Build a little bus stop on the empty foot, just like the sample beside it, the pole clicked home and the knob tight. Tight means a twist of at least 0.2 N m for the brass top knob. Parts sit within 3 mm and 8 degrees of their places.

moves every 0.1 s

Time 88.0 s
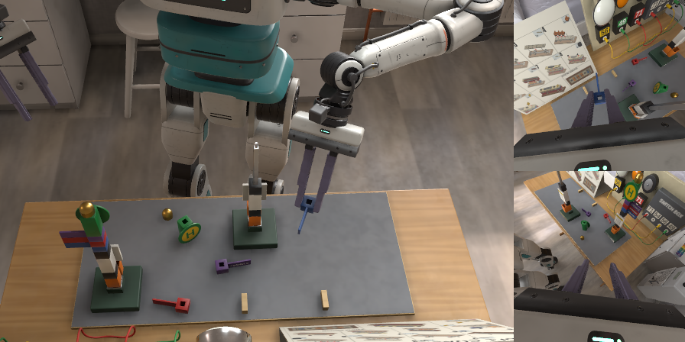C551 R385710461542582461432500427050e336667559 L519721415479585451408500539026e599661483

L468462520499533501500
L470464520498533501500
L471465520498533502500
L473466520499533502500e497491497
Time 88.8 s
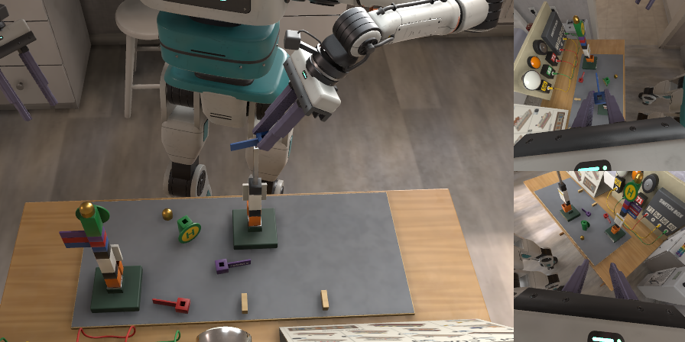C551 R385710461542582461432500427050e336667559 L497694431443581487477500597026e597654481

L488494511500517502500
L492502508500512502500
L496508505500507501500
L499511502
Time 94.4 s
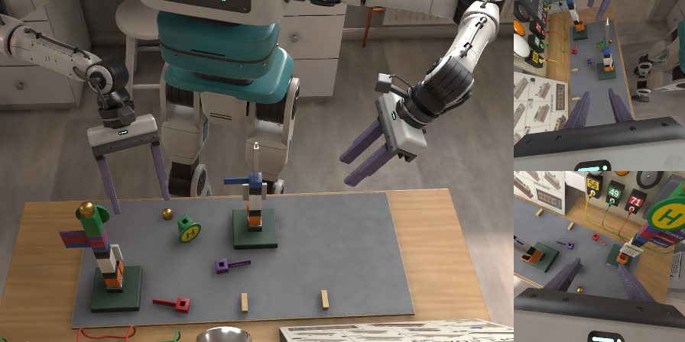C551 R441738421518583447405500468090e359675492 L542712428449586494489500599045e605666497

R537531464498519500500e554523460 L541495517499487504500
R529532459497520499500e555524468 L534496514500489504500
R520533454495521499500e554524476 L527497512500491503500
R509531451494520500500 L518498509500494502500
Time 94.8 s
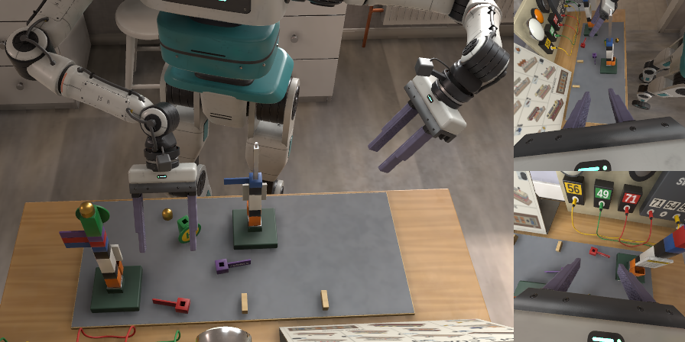C551 R453752402502581441400500497090e383685478 L556710434446582485473500596045e608675514

R502529454494517501500 L511498505500496501500
R498527463495513501500 L506499502
R496525474497509500500 L502500501
R496520486498504500500
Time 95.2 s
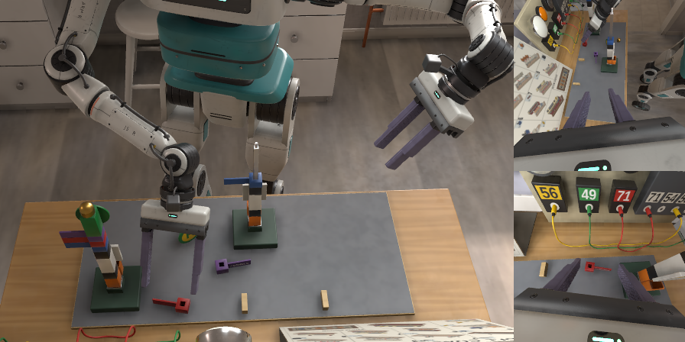C551 R453763388491577437401500515090e400693475 L558710435445582483471500596045e608677517

R496515494
hold
R499502499
hold
hold
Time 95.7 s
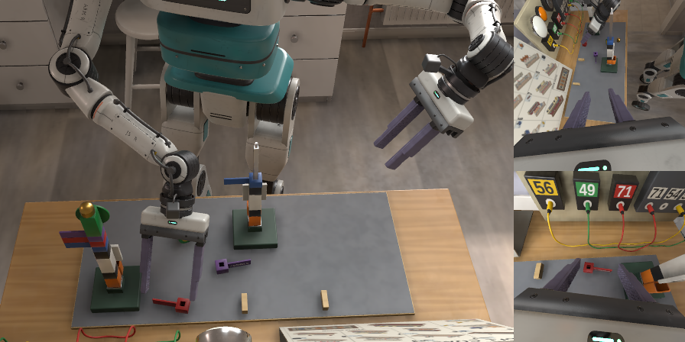C551 R452766387490577437401500515090e402696475 L558710435445582483471500596045e608677517

R498511497
R498522493e511507501
R499522493
R499515495499501500478
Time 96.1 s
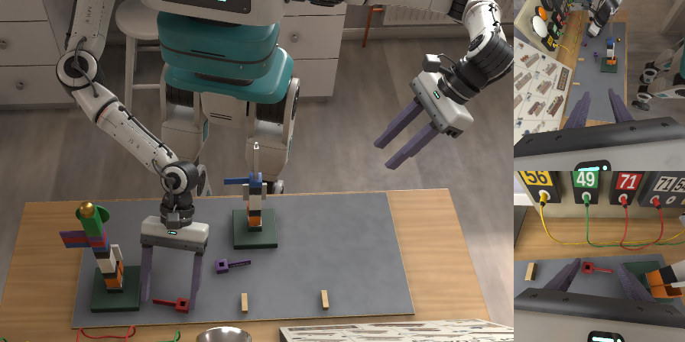C551 R452773385490577437401500515090e406698476 L558710435445582484471500596045e608677517

R499508498 L500500500
R499504499500500500500
R500501500
hold
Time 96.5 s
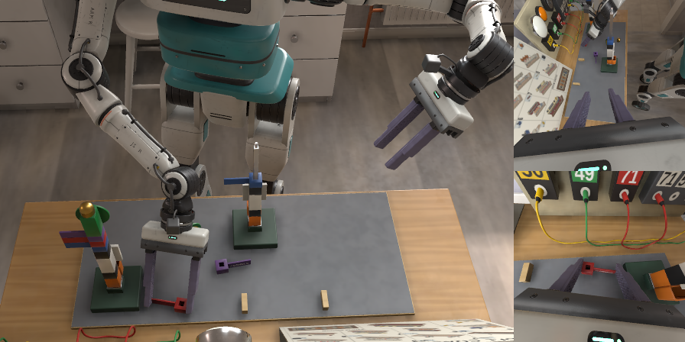C551 R452775384490576436401500515077e407699476 L558710435445582483471500596045e608677517

hold
hold
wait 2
R501488501
R502474503
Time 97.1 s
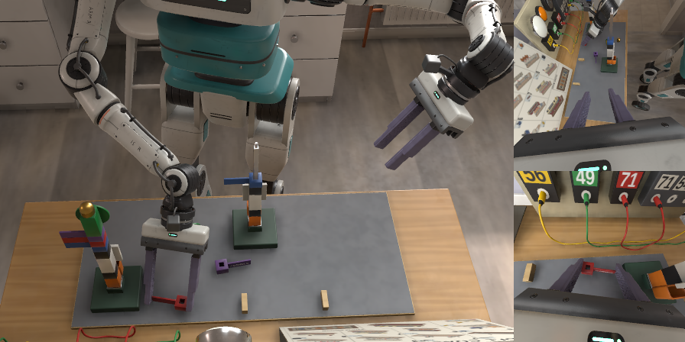C551 R452772385490576436401500515076e406699476 L558710435445582484471500596045e608677517

R506462509501498499500
R510454516501497499500e481478495
R514451522501496500500e483474495
R517451527501496500500e487475495
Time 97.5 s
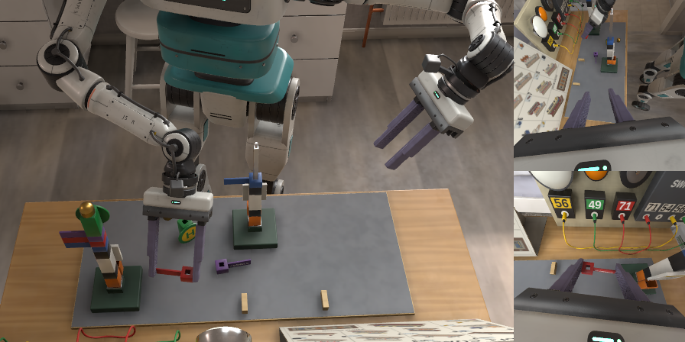C551 R457752393494577436400501510076e398690474 L558710435445582484471500596045e608676517

R517452530501496500500e490477496
R517452531501496500500e492477497
R516451530501496500500e495477497
R517452529501496501500e501477496
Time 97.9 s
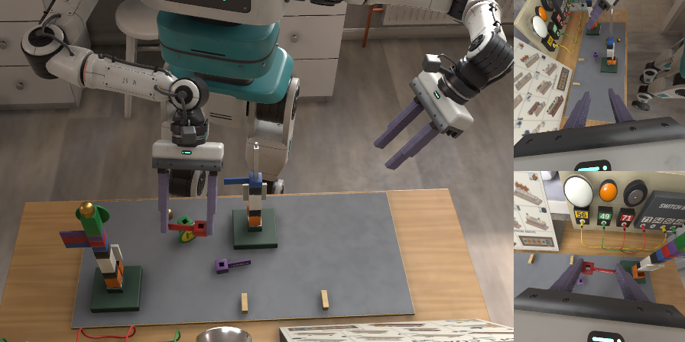C551 R464731406498577437400501504076e394680473 L558710435445582484471500596045e608676517

R521452528501496501500e508476495
R525453528500497500500e512476495
R527454527500497500500e517475494
R529456526500497500500
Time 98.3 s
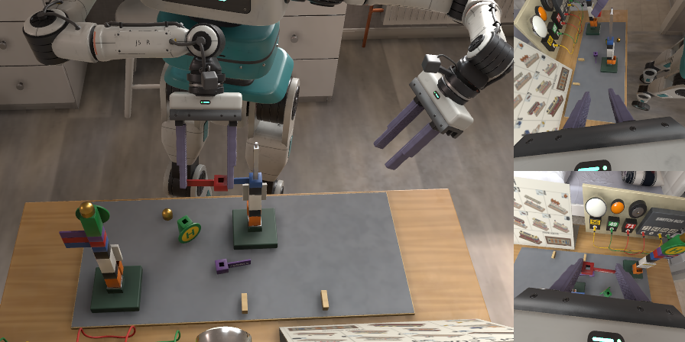C551 R474710418501577437400500498076e399669471 L558710435445582484471500596045e608677517

R529458525499497500500
R527462523499497500500
R523470520
R519478516499498500500
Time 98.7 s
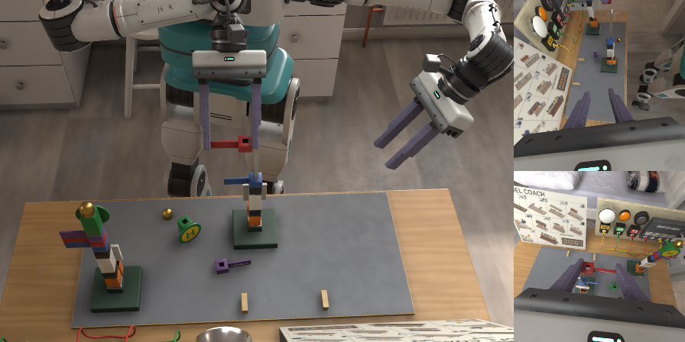C551 R485695428503577436400500495076e409660470 L558710435445582483471500596045e608677517

R515489512e511486501
R511499510e507489501
R506506505e502493501
R502510502e498498500
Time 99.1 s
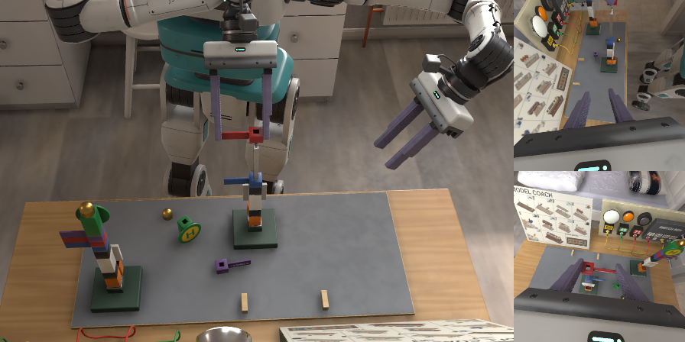C551 R489695431504576435400500494076e413656470 L558710435445582484471500596045e608677517

R500507500e497499500
hold
hold
hold
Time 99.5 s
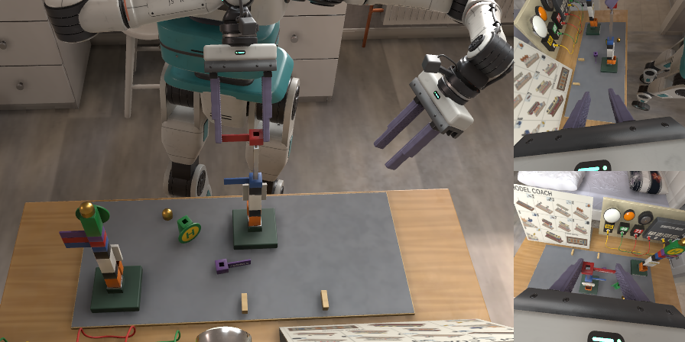C551 R489696432504576435400500494076e412655470 L558710435445582484471500596045e608677517

R500500500500499500500
hold
R500501500
R500503499
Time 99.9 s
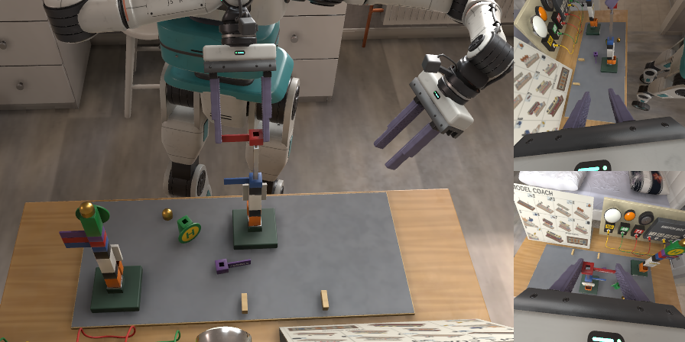C551 R489697431505576435400500493076e412656470 L558710435445582483471500596045e608677517

R500505500
R500506500
R500506500
R500505500
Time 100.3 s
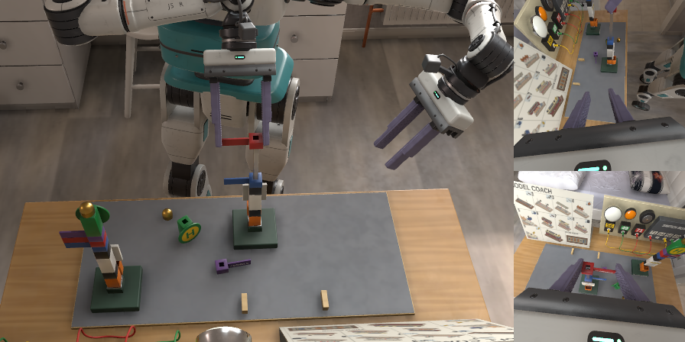C551 R489699431505576435400500493076e412657470 L558710435445582483471500596045e608677517

R500505500
R500506500
R500506500
R500505500
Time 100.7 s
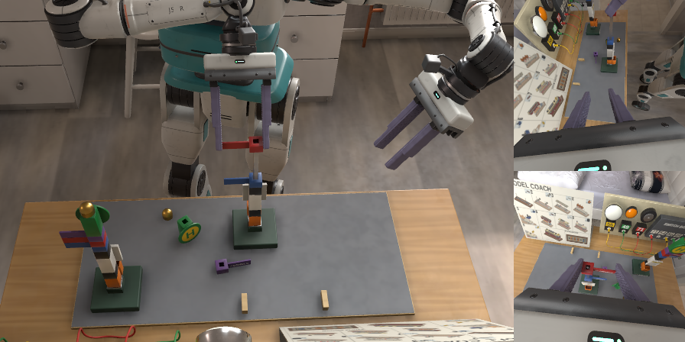C551 R489702431505576435400500493076e412658470 L558710435445582483471500596045e608677517

R500505500
hold
hold
hold
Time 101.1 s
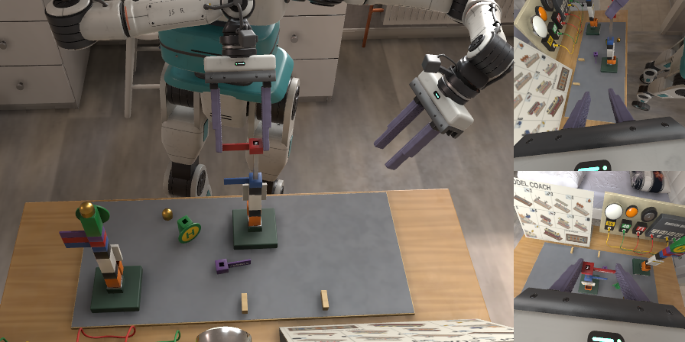C551 R489703431505576436400500493076e412659470 L558710435445582483471500596045e608677517

R500508500
R500518500
R500528500
R500534500
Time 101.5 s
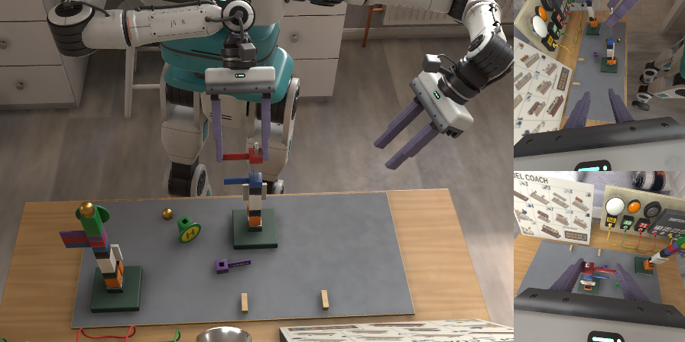C551 R489712431505576436400500493076e411663470 L558710435445582483471500596045e608677517

R500534500
R500530501e499511499
R500523501e499507500
R500515500
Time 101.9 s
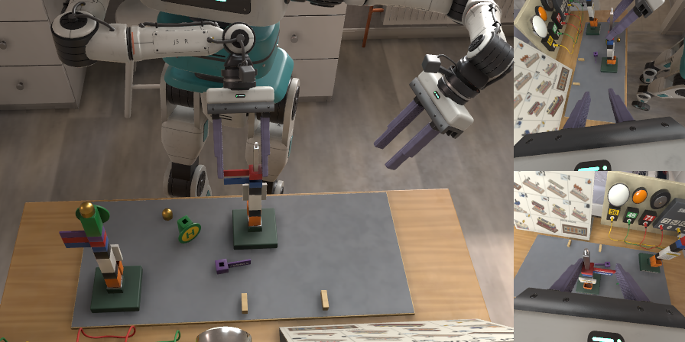C551 R489724431505576435400500493076e411669469 L558710435445582483471500596045e608677517

R499508500
hold
hold
R500500500500500500519
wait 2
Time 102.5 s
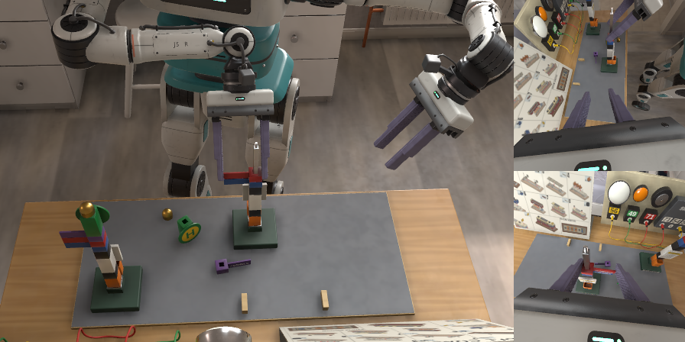C551 R489725431505576435400500493076e411670469 L558710435445582483471500596045e608677517

hold
hold
R500500500
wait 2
R498494509 L490506496500505500500
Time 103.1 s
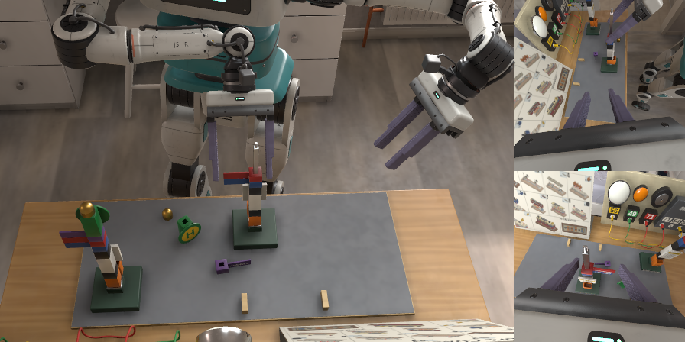C551 R489725431505576435400500493095e411670469 L558710435445582483471500596045e608677517

R495489519 L478513491500512499519
R485490521501499500500 L467521486500518498500
R474495519502499501500 L460528483500522497540
R460503515503498501500 L455533482500523497540
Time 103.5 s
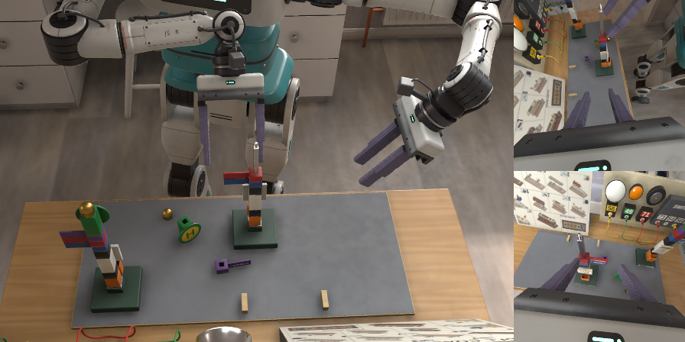C551 R483721440506577436400500492095e405668470 L545718430445584498496500600045e606670502

R449510512504497501500e445502511 L455536483500523497540e479476444
R443513510505497500500 L456537485499522497539
R443514509505497501500 L457537485498522497500
R443516508504497501500e440505532 L456538485498524497500
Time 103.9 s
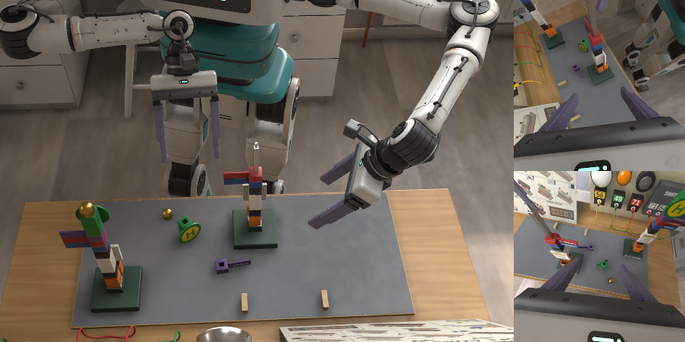C551 R459726444508581441401500487095e379671477 L526735423452586516530499595102e594662476

R443516507504497501500e441501539 L456536485498525497500
R442515507504497501500 L455534485497527497500
R443514508504497501500 L456531484496530496500
R443514510504497501500 L458527484495532496500e431512461
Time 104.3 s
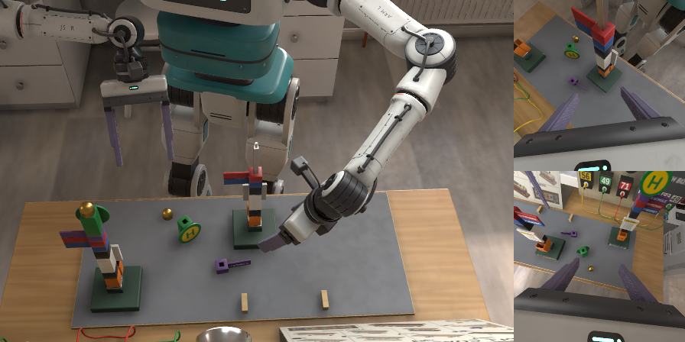C551 R434732447510584446402500481095e354672497 L506750416466589531567499574102e570666453

R442513511503498501500 L460522484495532497500
R442512513 L464519486495530497500
R444511515501499500500 L468518488495527498500
R448510516 L475519490495522499500
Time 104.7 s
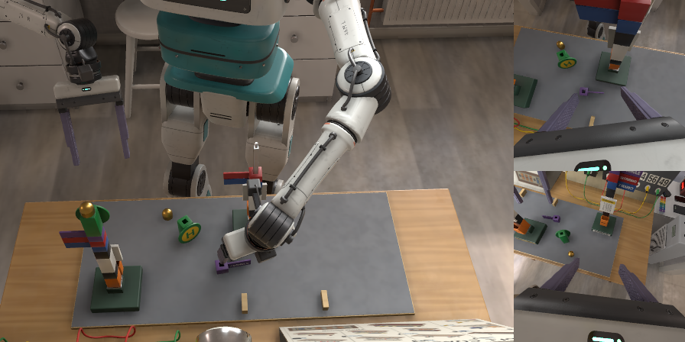C551 R409738453512585449402500478095e338672527 L490759410486592537593500536102e540673443

R452510514 L482520493496516499500
R459509511499501501500 L490518496498509500500
R468508509 L496514498499503500500
R478505506 L500508499
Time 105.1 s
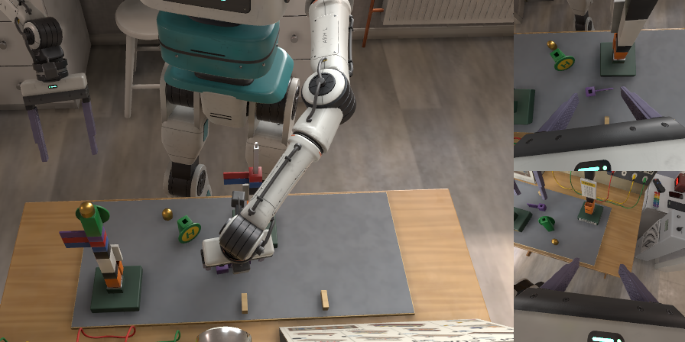C551 R391742458511585448402500479095e336671549 L485767408492593536598500521102e528679444

R486503504
R493502502
hold
hold
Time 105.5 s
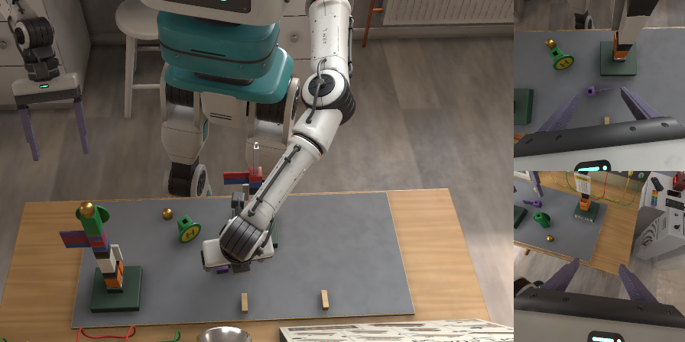C551 R388743459511585449402500479095e336670553 L485767408492593536598500521102e528679444

L499511503499500500500e501501500
L499521507e501505501
L498521508
L498515505500500500466
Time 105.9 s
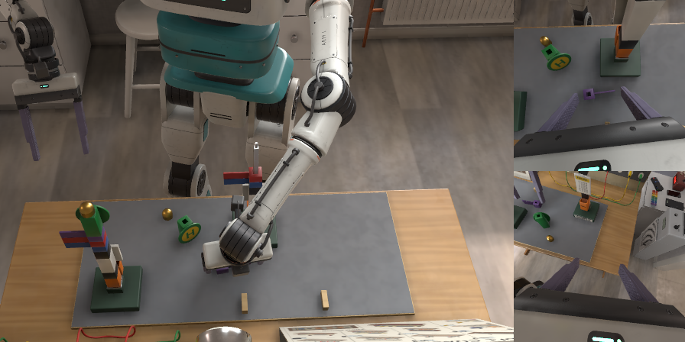C551 R388743459511585448402500479095e336670552 L484774410492593535598500521102e528681444

L500508503
L500503500
hold
hold
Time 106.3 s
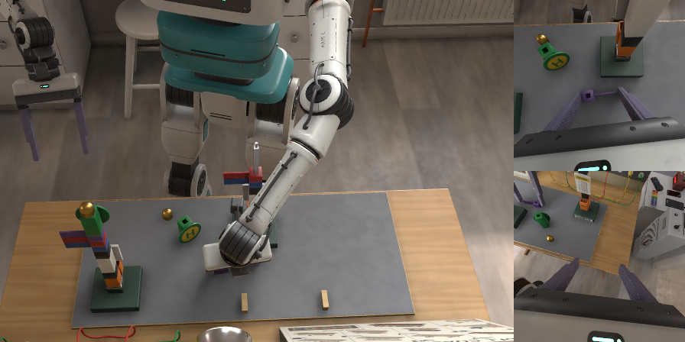C551 R388743459511585449402500479095e336670552 L484776411493593535598500521079e528683444

hold
hold
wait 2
L500487500500498500500
L499473500500495500500
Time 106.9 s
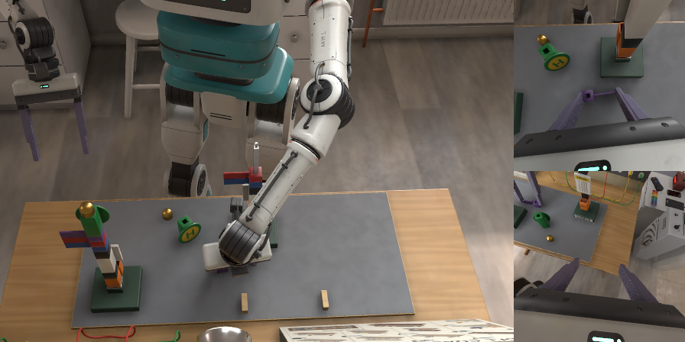C551 R388743459511585449402500479095e336670552 L484774411492593535597500522077e529681444

L498461498500487500500
L496456498500478500500e529468499
L495456498500471500500e531467500
L495459498500468500500e531470504
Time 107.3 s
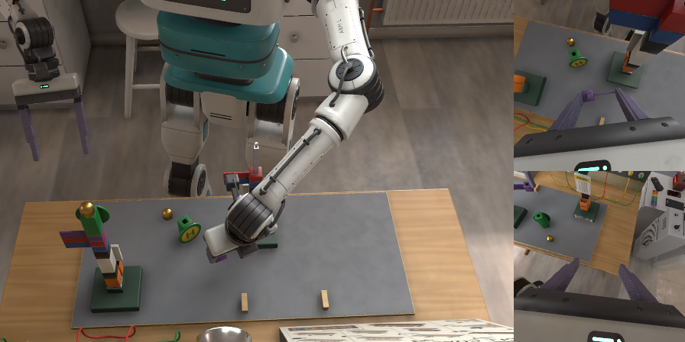C551 R388743459511585449402500479095e336670552 L483756410482594530586500551077e541668443

L495462497500467500500e529473506
L496463498501467500500e527475508
L497465498501467500500e525474510
L497467499500467500500e523474511
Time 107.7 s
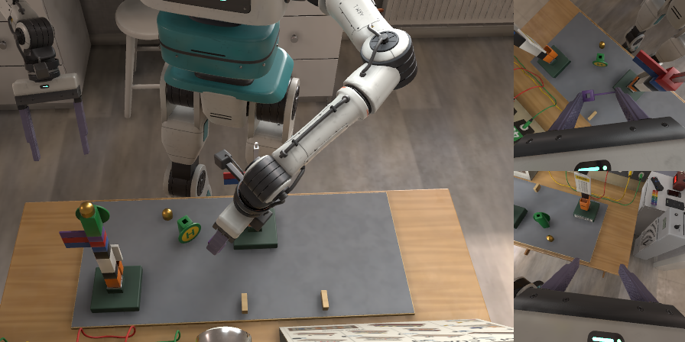C551 R388743459511585449402500479095e336670552 L481740409470594517551500586077e554656447

L498468500500467500500e520473512
L500470501501467500500e517474513
L500470502501466500500e515472515
L501471504501466500500e512471516
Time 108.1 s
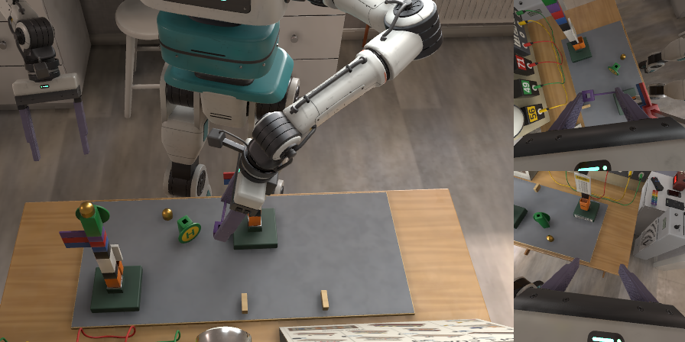C551 R388743459511585449402500479095e336670552 L480726409466594500503501600077e562644453

L502472507501467500500e512476515
L504472508501467500500e511480515
L504473510501467500500e509482514
L505474513501467500500e507483513
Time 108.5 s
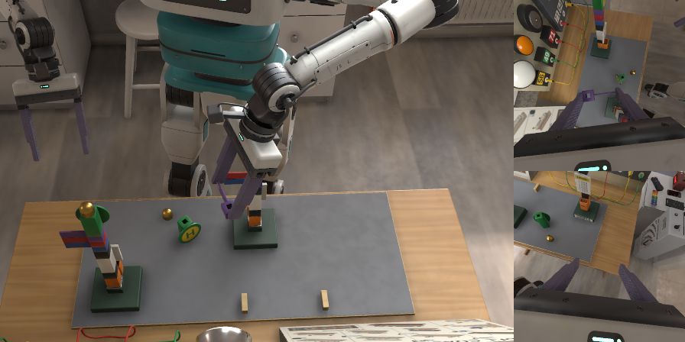C551 R388743459511585449402500479095e336670552 L482714413469594484454500589077e566635460

L506474515500467500500e502478515
L507474518500466500500
L507475520500466500500
L507476521501467500500
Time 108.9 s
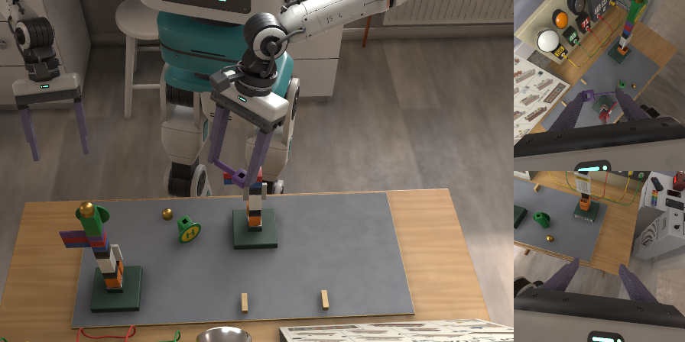C551 R388743459511585449402500479095e336670552 L484704419479594472421500561077e566624467

L508478522501468500500e491480512
L508480523500469500500e490482511
L507485521500472500500
L505490518500477500500
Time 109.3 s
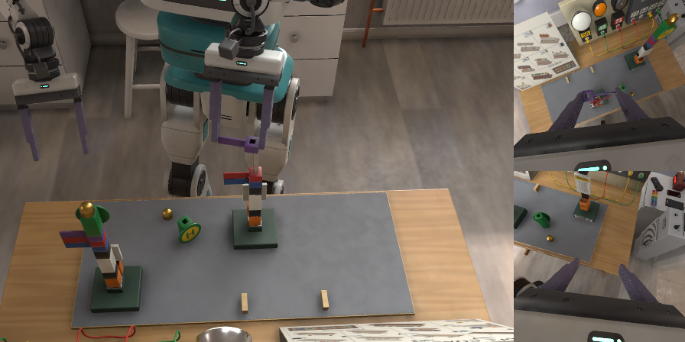C551 R388743459511585449402500479095e336670552 L488694430496593464401500513077e562615473

L504498513500483500500
L503506509500489500500e494498499
L502511505501494500500e499505493
L501512502e500508491
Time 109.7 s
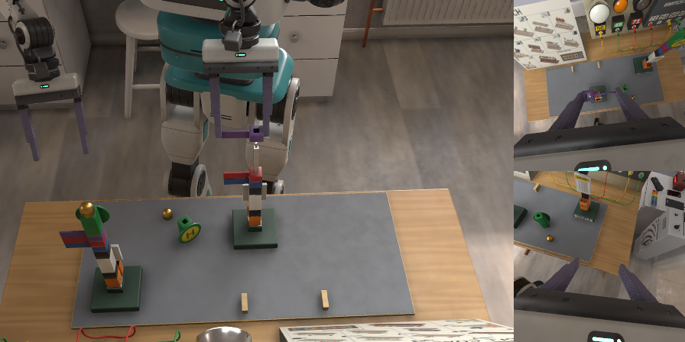C551 R388743459511585449402500479095e336670552 L489695434503593464400501494077e559613473

L500508500500499501500e501505494
Le501502498
L500500500500500500500
hold
hold
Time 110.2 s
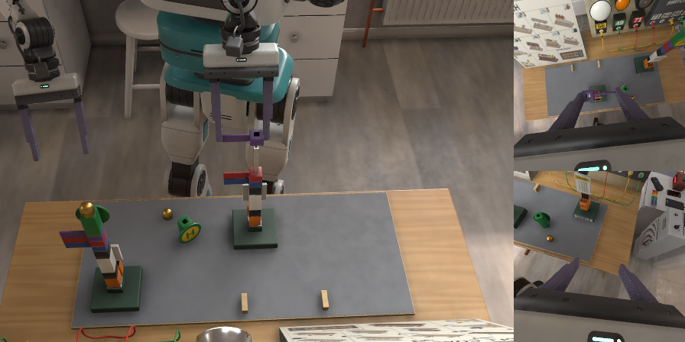C551 R388743459511585449402500479095e336670552 L489697434502593464400500493077e559615471

L499500500
L499501500
L499503500
L500505500
